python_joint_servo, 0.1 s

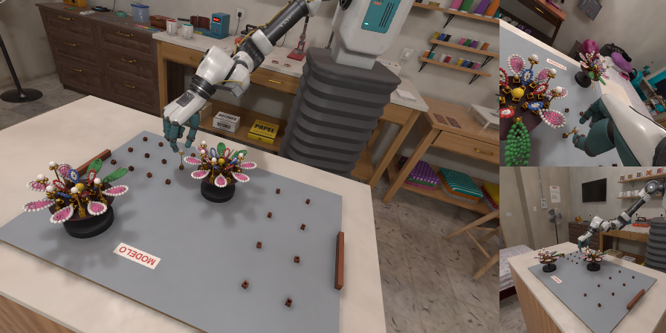R joints 5 39 93 13 -67 43, 464 -516 89, 4 -3 -100, 79 -61 5, 12, tips 15 28 125, 15 66 126, 7 44 74, -10 41 65, -21 39 60. Torso joints 459. Base. Camera 1015 -361 475, -80 5 -60, -7 98 16
arm.servo_j([0.082, 0.686, 1.627, 0.225, -1.163, 0.756])
arm.gripper.move(0.012)
arm.move_thumb(0.015, 0.028, 0.125)
arm.move_index(0.015, 0.066, 0.126)
arm.move_middle(0.007, 0.044, 0.074)
arm.move_ring(-0.010, 0.041, 0.065)
arm.move_little(-0.021, 0.039, 0.060)
torso.move(0.459)
base.move(0.000, 0.000, 0.000)

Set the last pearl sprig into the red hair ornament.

arm.servo_j([0.083, 0.685, 1.619, 0.235, -1.154, 0.756])
arm.move_thumb(0.015, 0.029, 0.125)
arm.move_index(0.015, 0.065, 0.126)
